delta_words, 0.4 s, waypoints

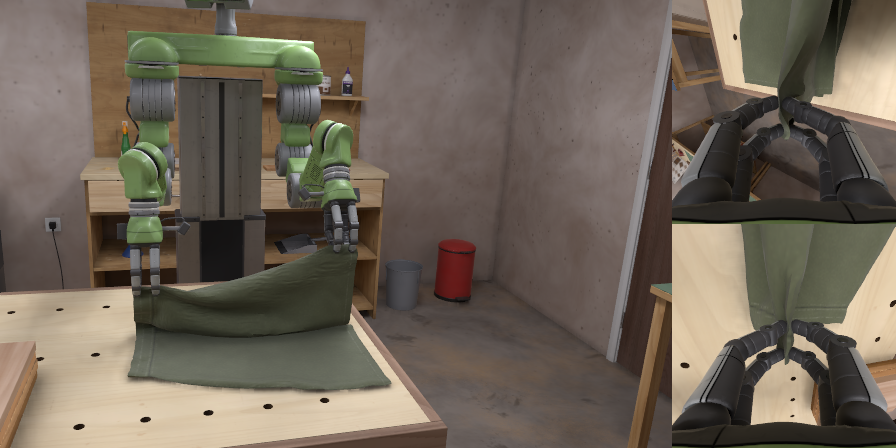R -369 460 1162, 5 98 -18, 26 -19 -95, 1, tips 18 -3 147, 18 14 147, -18 11 147, -18 -6 146. L 33 384 1258, 13 88 -46, -24 48 84, 1, tips 18 5 145, 18 -12 146, -18 -5 146, -18 11 144. Base. Camera 1478, 1 25 97, 100 -5 0

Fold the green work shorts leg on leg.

R right 6 down 12 near 25 tipaway 2 tipleft 1 close 1t500534474i500452463m500452462r500544463 L right 12 down 29 near 40 tipaway 0 close 1t500470479i500545465m500543464r500459470 B500500500
